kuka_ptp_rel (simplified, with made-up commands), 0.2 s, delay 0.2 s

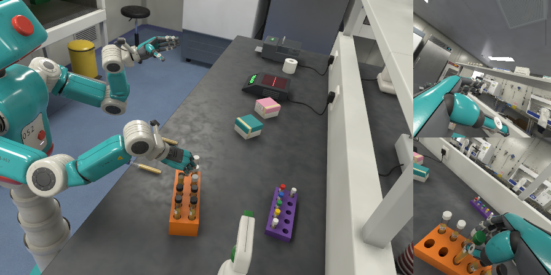R joints 77 9 -30 60 40 -76 29, 515 -41 164, 7 39 -92, 99 4 9, 21, tips 11 15 82, 14 45 82, 2 46 82, -8 41 80, -18 44 72. L joints 59 23 -12 126 -11 -77 95, 418 179 368, 95 -32 4, -27 -86 -42, 63, tips 10 8 81, 14 -69 82, 3 -70 83, -8 -70 80, -19 -69 68. Torso joints 379. Camera 603 -570 684, -6 78 -62, 98 15 11

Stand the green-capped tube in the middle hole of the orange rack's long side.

R: PTP_REL {A1 -1.03, A2 0.88, A3 -1.53, A4 6.43, A5 -3.21, A6 -1.49, A7 2.40}
R: GRIP(24.2)
